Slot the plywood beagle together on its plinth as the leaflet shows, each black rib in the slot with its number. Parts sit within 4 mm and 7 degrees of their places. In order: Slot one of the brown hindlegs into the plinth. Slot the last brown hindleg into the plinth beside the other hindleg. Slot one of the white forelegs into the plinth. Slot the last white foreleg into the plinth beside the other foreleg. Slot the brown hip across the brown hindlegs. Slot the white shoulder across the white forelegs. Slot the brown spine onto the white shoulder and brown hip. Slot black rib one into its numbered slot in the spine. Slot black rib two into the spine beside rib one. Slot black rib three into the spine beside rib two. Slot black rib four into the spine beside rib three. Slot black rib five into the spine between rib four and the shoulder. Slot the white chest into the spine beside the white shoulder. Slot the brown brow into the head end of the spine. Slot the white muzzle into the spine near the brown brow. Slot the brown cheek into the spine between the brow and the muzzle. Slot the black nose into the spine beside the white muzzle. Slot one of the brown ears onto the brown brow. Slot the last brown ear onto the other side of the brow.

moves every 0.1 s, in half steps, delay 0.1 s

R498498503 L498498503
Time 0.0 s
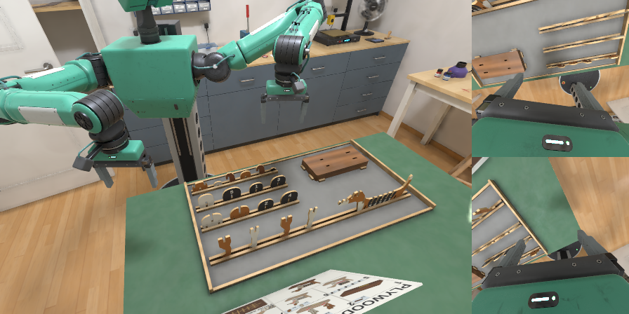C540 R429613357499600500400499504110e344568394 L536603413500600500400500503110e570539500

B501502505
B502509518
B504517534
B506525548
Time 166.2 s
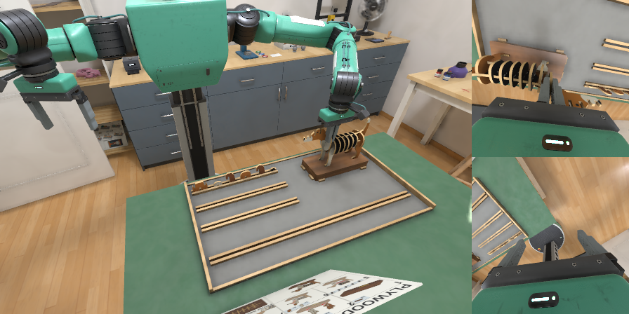C540 R394579376499600501400499508110e310543409 L584633425500600501405500468005e608564513

L499508502
L499506502
L500506503
hold
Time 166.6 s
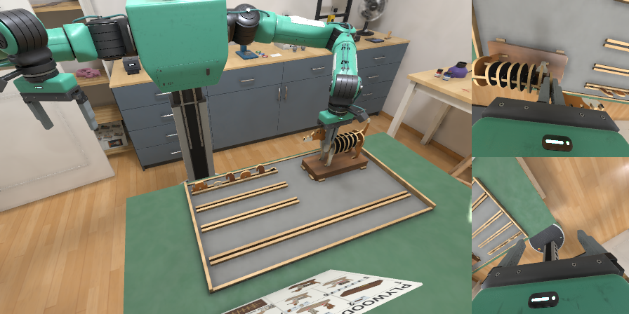C540 R394579376499600501400499508110e310543409 L584635424500600501405500468005e608565513

hold
hold
hold
L499500502500500500510
L499500502500500500507
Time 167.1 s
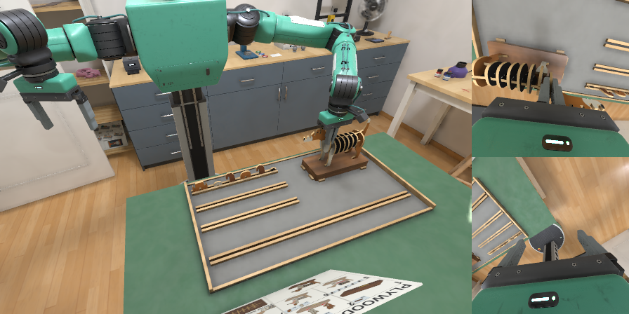C540 R394579376499600501400499508110e310543409 L584635425500600501405500468006e608565513

L499496502
L499484502
L499470502
L497458500
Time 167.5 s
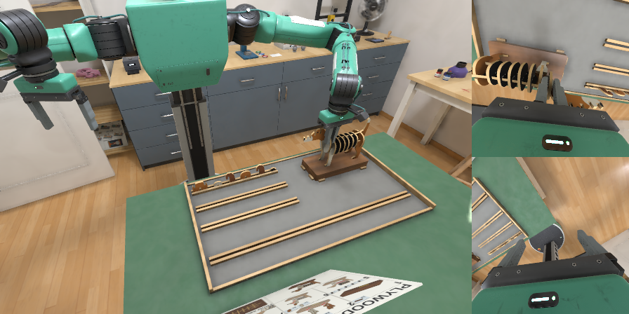C540 R395579376499600501400499508110e310543409 L584633425500600501405500468012e608564513

L494452495
L478462480500506500500e501502470
L458476459500512500505e499516446
L436490442500520500500e495528419
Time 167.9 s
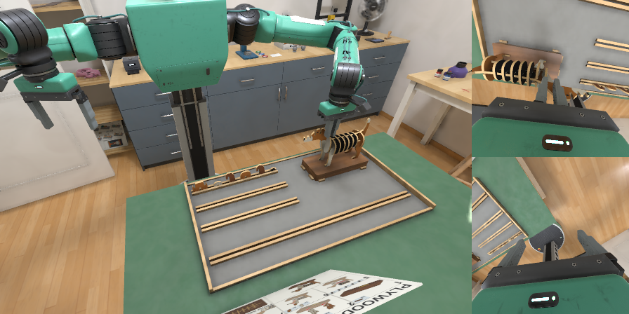C540 R394579376499600500400499508110e310543409 L581625421500600501404500471013e608563511

L415500433500526500500
L404508434500532500500
L399514440498540499500
L394516447498544499500
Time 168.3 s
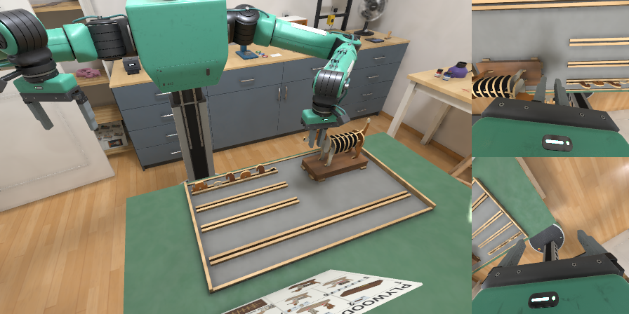C540 R394579376499600501400499508110e310543409 L562626406500600501400500492017e605571492

L392518453500544500500
L390520459499546502500e460528409
L388522465499546502500e454522410
L386522470498546499500
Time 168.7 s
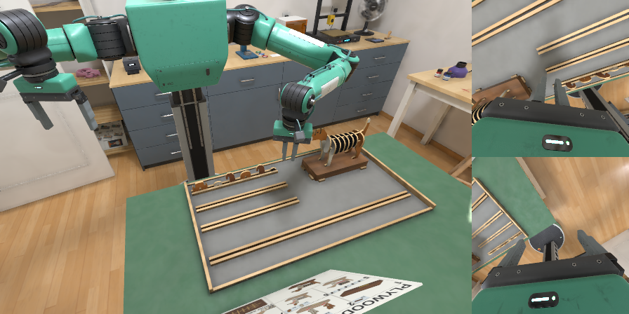C540 R394579376499600501400499508110e310543409 L537630396500600501404500527017e597578471

L383524476498546499500
L383526484499546502500
L382526491499546502500
L384526498500546500500
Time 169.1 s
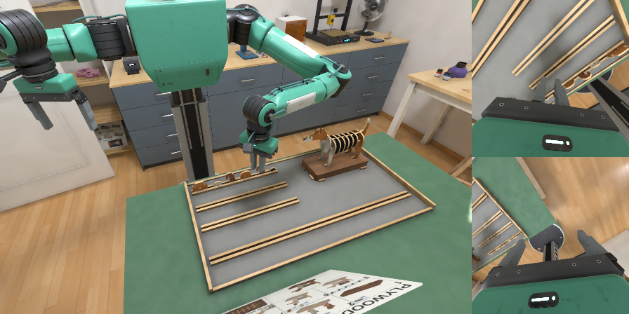C540 R394579376499600501400499508110e310543409 L511636391501600500419500559017e585584453

L385526503500546500500
L383528509499544502500
L385530516499542502500e425518446
L389532524499538502500
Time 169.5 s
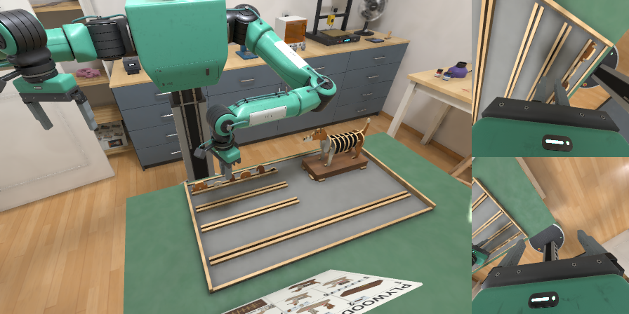C540 R394579376499600501400499508110e310543409 L485643392501600500444500583017e569590439

L390532530499534502500
L404536534500526500500
L421538535500518500500
L449538526499510502500
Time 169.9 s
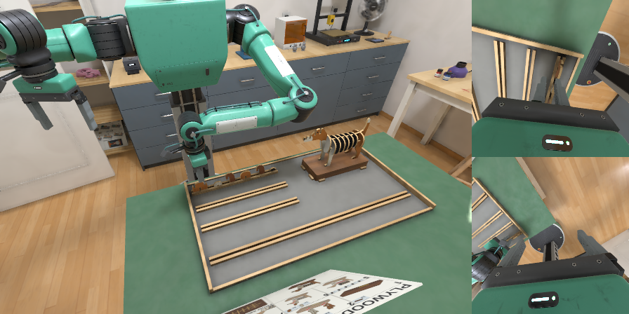C540 R394579376499600501400499508110e310543409 L462650398501600500465501594017e552595430

L475534516499504502500
L494522508
L499512504
L502504501
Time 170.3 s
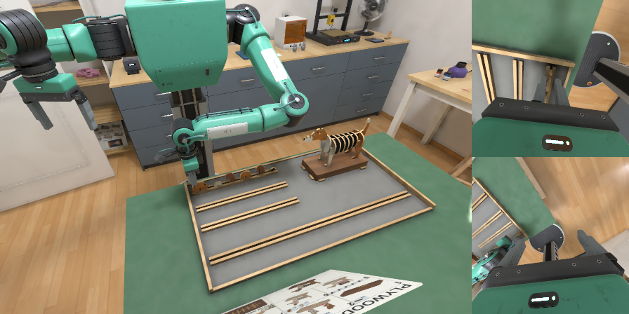C540 R394579376499600501400499508110e310543409 L457657401501600499468501595017e546599429

hold
hold
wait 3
L503498502
hold
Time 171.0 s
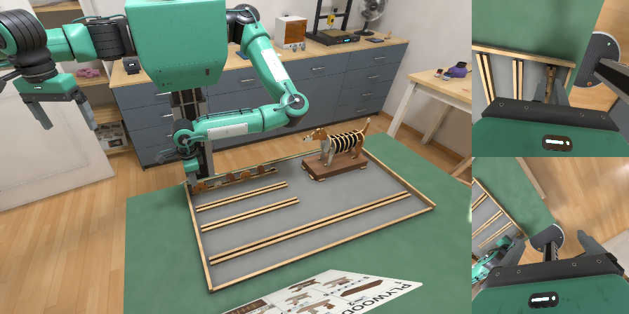C540 R394579376499600501400499508110e310543409 L457657401500600499468501595017e546600430

L503498502
hold
hold
L500508503
L500518503
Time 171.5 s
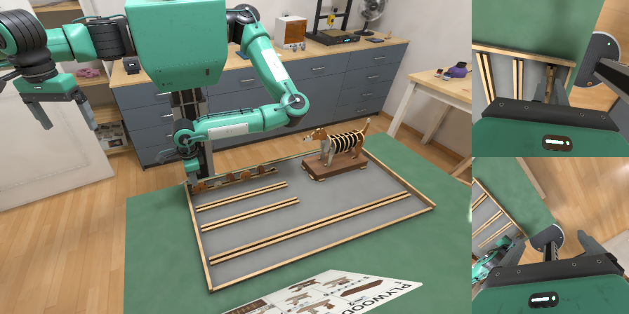C540 R394579376499600501400499508110e310543409 L457657401500600499468501595017e546600430

L502526504
L503530502
L502528501
L500520503
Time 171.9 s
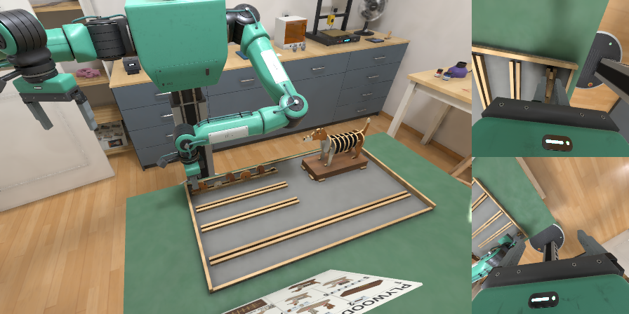C540 R394579376499600501400499508110e310543409 L458663401500600499468501595017e546602431

L500510503
hold
hold
L500498503500500500483
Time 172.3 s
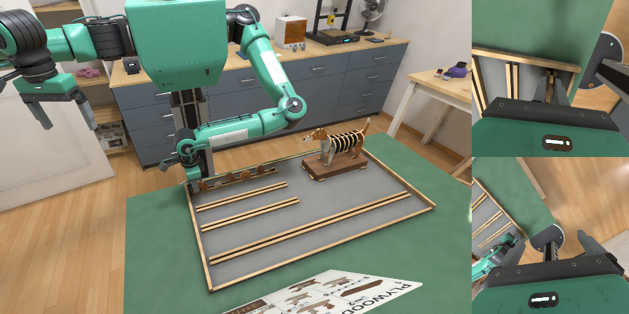C540 R394579376499600501400499508110e310543409 L457666401500600499468501595017e545603432

hold
hold
L502498501
hold
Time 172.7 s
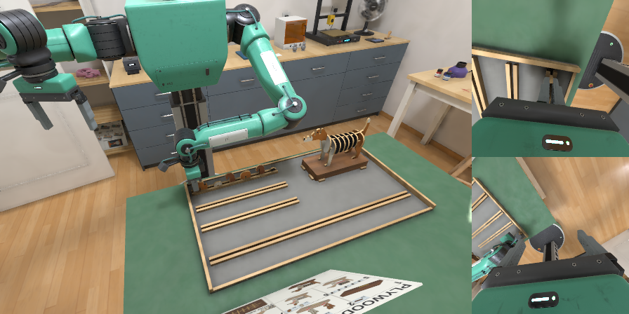C540 R394579376499600501400499508110e310543409 L457666401501600500468501595006e545603432

hold
L502484501
L503466502
L513454506500498500500e515476491
L528448507500494500500
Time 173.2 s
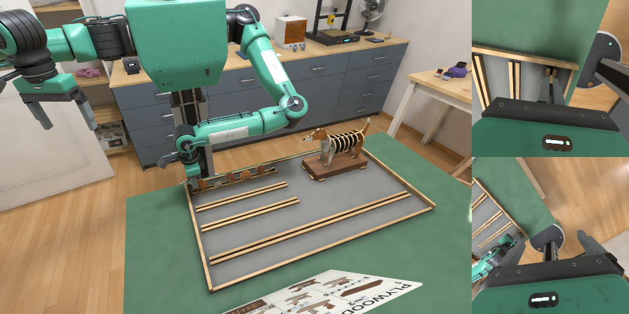C540 R394579376499600501400499508110e310543409 L458661401500600500468500595006e546602431

L556442514500488500500
L582440516500480500500
L598442521500472500500
L603444521500466500500
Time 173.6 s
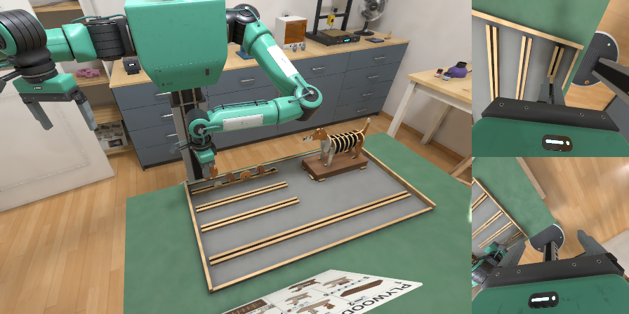C540 R394579376499600501400499508110e310543409 L474647404500600499454501589006e562595437

L608448522500458500500
L608450522501454498500
L608452522501452498500e579466565
L606452521500450500500
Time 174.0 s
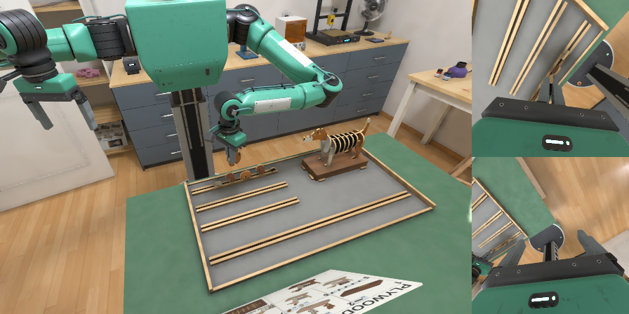C540 R394579376499600501400499508110e310543409 L495638408500600499430501572006e577591447

L609452523500450500500
L609454523503450500500
L609454523503450500500
L608454522500450500500
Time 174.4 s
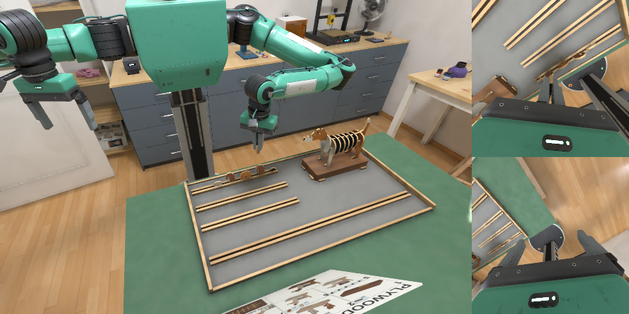C540 R394579376499600501400499508110e310543409 L519627412500600500408500540006e593583464

L608456522500450500500
L608456522500452500500
L611456521500452500500e532450585
L608458522501454498500e526450580
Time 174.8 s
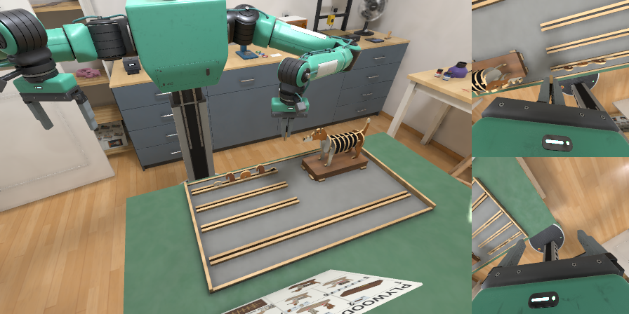C540 R394579376499600501400499508110e310543409 L547617417500600500400500498006e605570489

L606460521501460498500
L603462521500466500500
L588472518500476500500
L567484515500484497500
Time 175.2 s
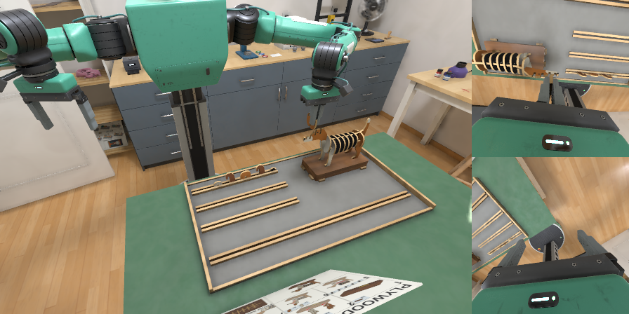C540 R394579376499600501400499508110e310543409 L569609420500600501404500473006e608562505

L542498508500490497500
L519510505
L506512502500498500500
L502508501
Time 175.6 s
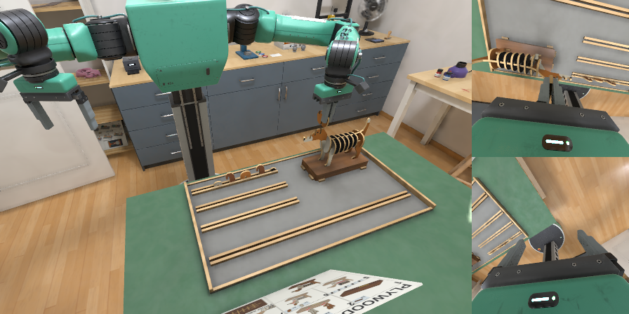C540 R394579376499600501400499508110e310543409 L575610422500600501405501468006e608561508

L499504502
hold
hold
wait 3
L496498502
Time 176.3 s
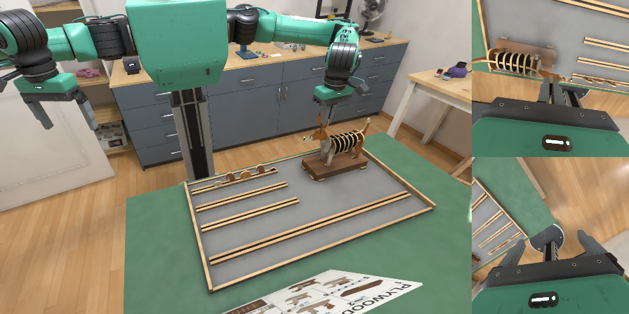C540 R394579376499600501400499508110e310543409 L575611421500600501405501468006e608561508

hold
hold
hold
L500500503
L500506503
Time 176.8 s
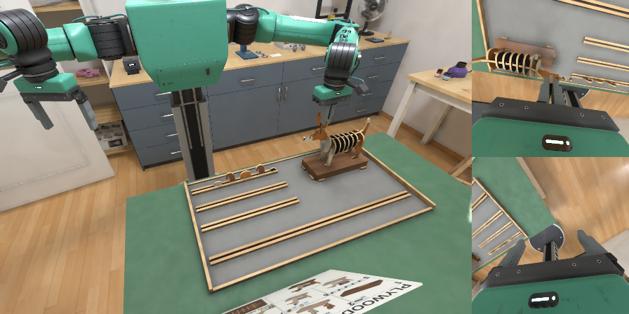C540 R394579376499600501400499508110e310543409 L575611421500600501405501468006e608561508

L500510503
L499510502
L499510502
L499510502
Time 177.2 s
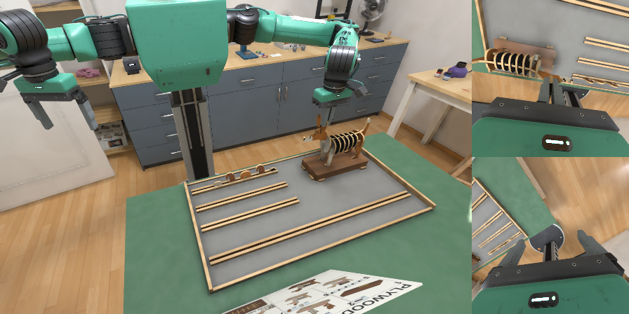C540 R394579376499600501400499508110e310543409 L575613421500600501405501468006e608562508

L499508502
L498508503
L499510504
L500510503
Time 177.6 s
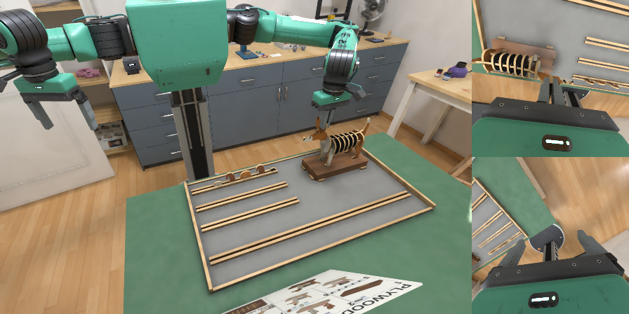C540 R394579376499600501400499508110e310543409 L575616422500600501405501468006e608562509

L499508502
L499508502
L499510502
L499510502
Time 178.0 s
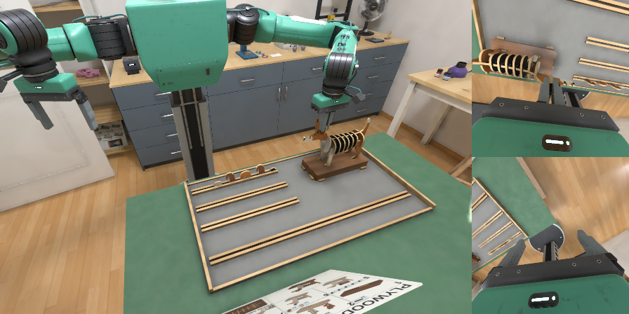C540 R394579376499600501400499508110e310543409 L575618422500600501405501468006e608563509

L500508503
L500508503
L499510502
L499510502
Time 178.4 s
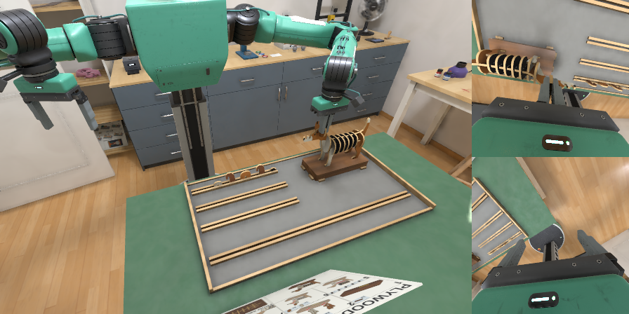C540 R394579376499600501400499508110e310543409 L575621422500600501405501468006e608563509

L499508502
L499508502
L499510502
L500510503
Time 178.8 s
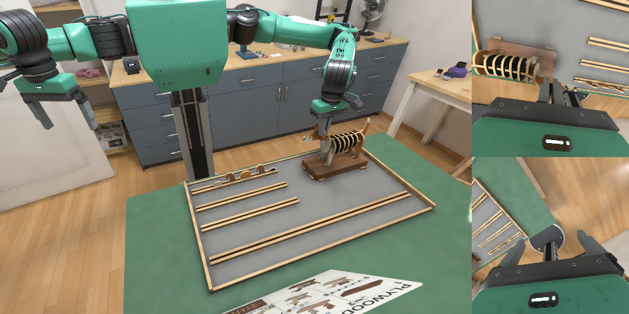C540 R394579376499600501400499508110e310543409 L575623421500600501405501468006e608564509

L500508503
L499506502
L499502502
hold
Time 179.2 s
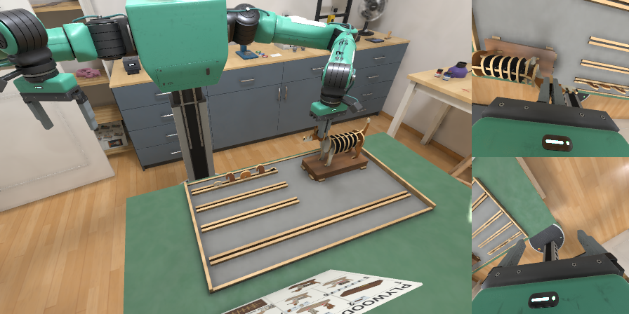C540 R394579376499600501400499508110e310543409 L575625422500600501405501468006e608565509

hold
L499498502500500500510
L499498502500500500506
hold
hold
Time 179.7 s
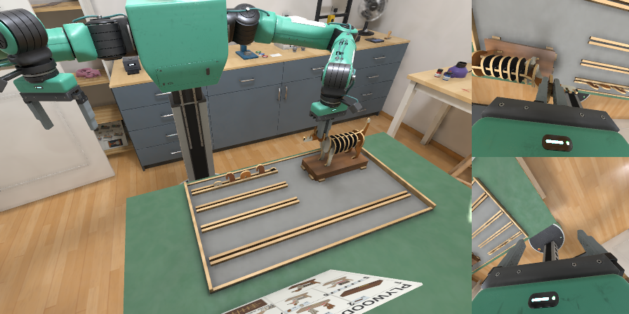C540 R394579376499600501400499508110e310543409 L575625422500600501405501468012e608565509

L500490503
L500476503
L498464503
L496456502
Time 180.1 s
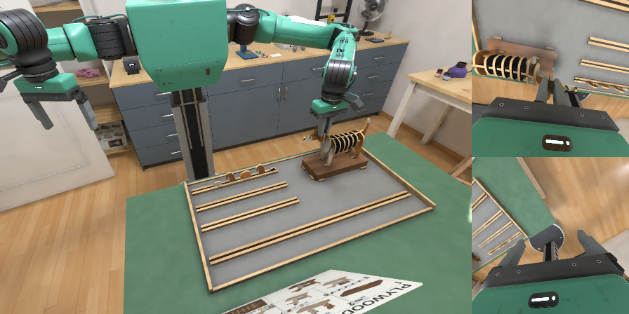C540 R394579376499600501400499508110e310543409 L575622422500600501405501468012e608564509

L484462500500504500500
L463476496500510500500
L435494492500518500500
L407510488500528500500e494522439
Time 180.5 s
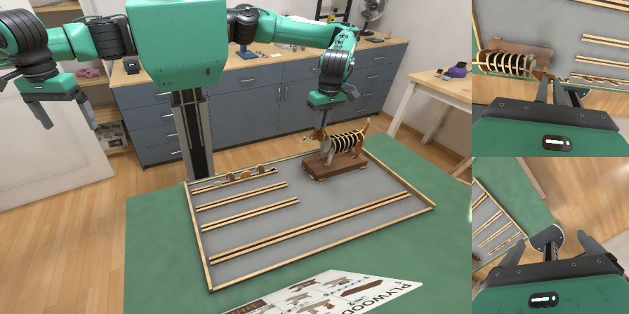C540 R394579376499600501400499508110e310543409 L569615421500600500404500473012e608564507

L392522485500538500505
L387530485500548500500
L387538485500554500500
L387542485500558500500
